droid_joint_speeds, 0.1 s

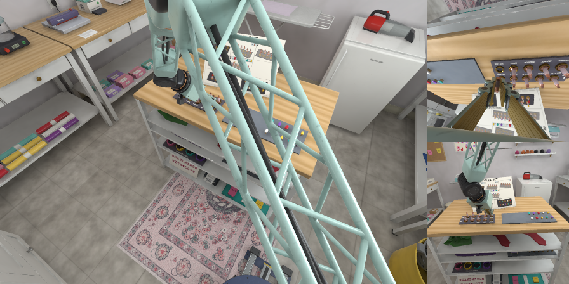R joints -57 56 90 -67 42 128, 713 668 93, 63 -17 -76, 26 97 0, 12. Torso joints 216. Camera 43 248 777, 52 31 -80, 51 -86 0

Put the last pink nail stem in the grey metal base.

[-0.01, 0.09, -0.02, -0.08, 0.02, 0.11, 1.00, 0.000]
